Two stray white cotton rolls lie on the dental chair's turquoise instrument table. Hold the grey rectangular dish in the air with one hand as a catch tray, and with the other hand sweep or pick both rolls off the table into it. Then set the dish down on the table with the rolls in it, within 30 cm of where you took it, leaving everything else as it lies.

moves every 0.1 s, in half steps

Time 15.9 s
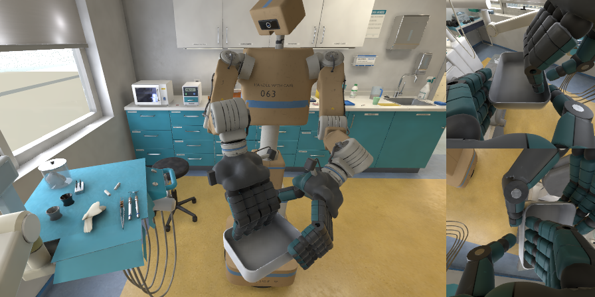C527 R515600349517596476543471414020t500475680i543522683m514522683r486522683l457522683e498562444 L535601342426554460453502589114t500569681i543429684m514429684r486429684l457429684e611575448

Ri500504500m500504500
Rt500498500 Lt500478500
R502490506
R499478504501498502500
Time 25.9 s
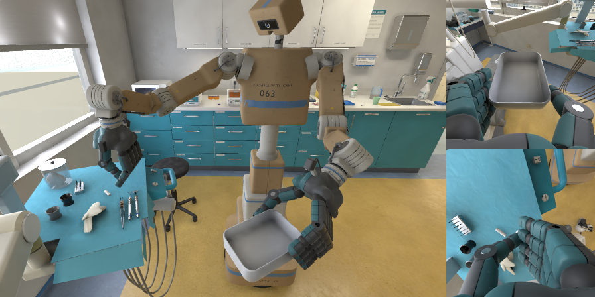C527 R414601407497600500600503496000t500488681i543505684m514505684r486505684l457505684e438556485 L535601342426554460454502589114t500569681i543429684m514429684r486429684l457429684e612575448

R504496505
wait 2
R513490489497498499500
R524484471496498499500
R538478451495498498500
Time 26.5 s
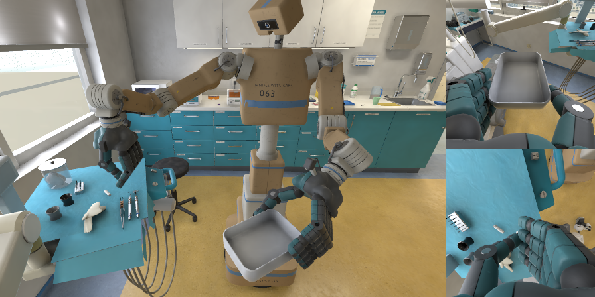C527 R416600404497600499600503497000t500488681i543505684m514505684r486505684l457505684e440556482 L535601343426554460454502589114t500569681i543429684m514429684r486429684l457429684e612575448

R547472435492498496500
R556468423492498496500
R559466420490498497500
R563466419490498495500
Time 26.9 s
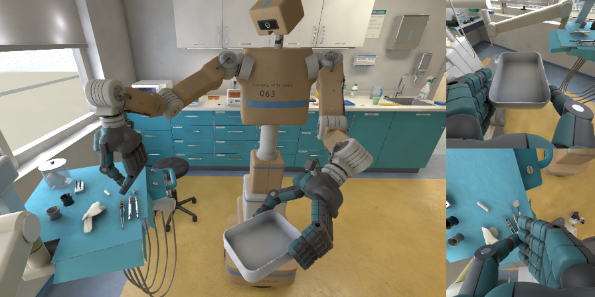C527 R427594387501600494600499498000t500488681i543505684m514505684r486505684l457505684e449554468 L535601342426554460453502588114t500569681i543429684m514429684r486429684l457429684e612575448

R563466421490498495500
R569470423490496495500
R574472428488496496500
R577476431488496496500
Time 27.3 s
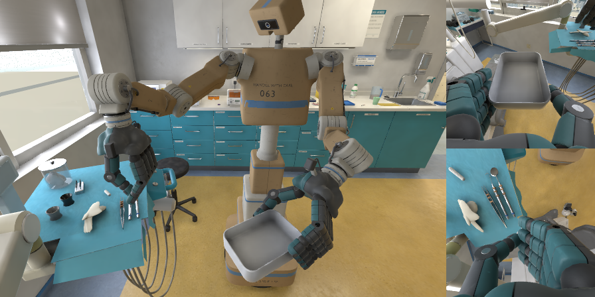C527 R441589369505599487600495501000t500488681i543505684m514505684r486505684l457505684e460547454 L535601342426553460453502588114t500569681i543429684m514429684r486429684l457429684e612576448

R581478434488496496500
R586480438487498494500
R588480442487498494500
R591484445487496494500
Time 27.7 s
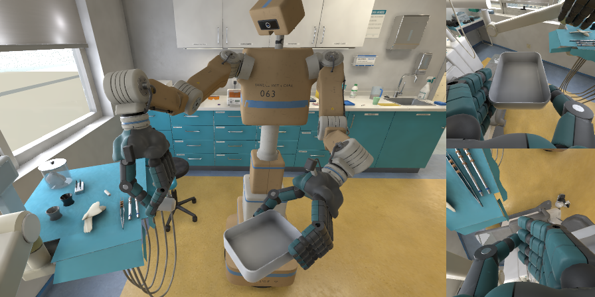C527 R459585353510597480599490504000t500488681i543505684m514505684r486505684l457505684e471542446 L535601342426554460453502588114t500569681i543429684m514429684r486429684l457429684e612576448

R594486448487496494500
R598490453485496495500
R597492458485496493500
R600498465487496492500
